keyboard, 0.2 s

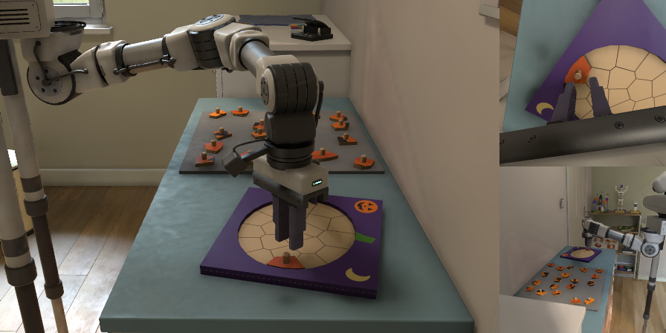R 53 393 677, 1 100 0, -60 1 80, 22. Base. Camera 1229, 0 38 92, 100 1 0

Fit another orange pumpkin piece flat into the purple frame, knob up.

> d16 r15 w32 i1 e4 l1 z10
